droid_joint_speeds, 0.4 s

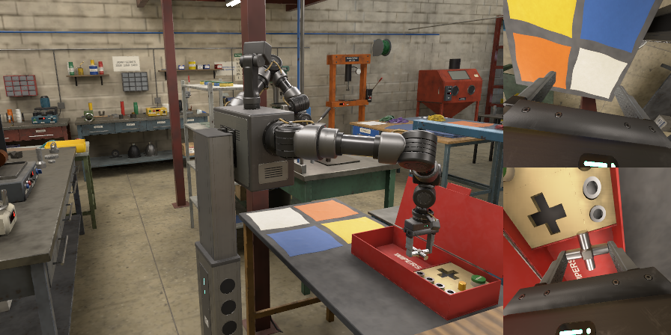R joints 92 54 -122 95 -59 -1 48, 487 -440 128, 0 1 -100, -99 13 0, 74. L joints 135 23 -146 130 -40 13 -91, 421 240 321, 0 0 -100, -100 6 0, 110. Torso joints 873. Base. Camera -575 -1353 773, 40 88 -25, 91 -42 -3

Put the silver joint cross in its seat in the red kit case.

[-0.06, -0.10, -0.05, -0.65, 0.07, 0.30, -0.57, 0.42, 0.00, 0.00, 0.00, 0.00, 0.00, 0.00, 0.00, 0.00, 0.000, 0.000, 0.000, 0.000]
